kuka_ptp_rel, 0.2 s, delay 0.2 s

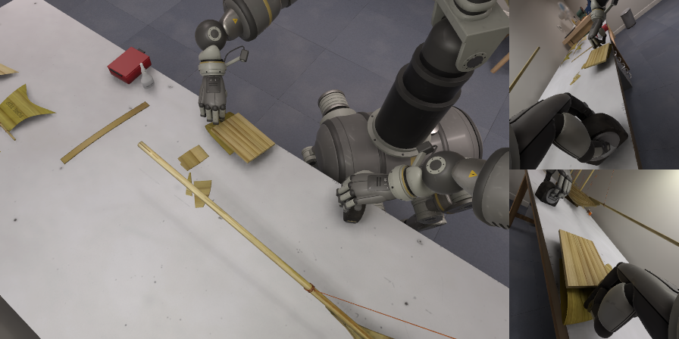R joints 46 11 -45 60 -101 58 108, 579 32 766, 2 22 -98, 9 97 22, 0, tips 18 37 67, 16 32 101, 5 37 62, -9 33 56, -19 33 50. L joints -20 84 -34 129 -20 -31 85, 314 291 793, 5 -2 -100, -94 33 -5, 26, tips 14 -19 104, 17 -58 105, 4 -58 105, -11 -58 102, -23 -57 91. Torso joints 257. Camera 578 566 1466, -8 -48 -87, -99 14 1

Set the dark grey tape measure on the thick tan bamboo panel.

R: SET_index({index_x 0.1, index_y -1.0, index_z -0.4})
L: PTP_REL {A1 -0.41, A2 2.03, A3 0.55, A4 1.51, A5 0.06, A6 -0.66, A7 1.52}
L: GRIP(11.1)
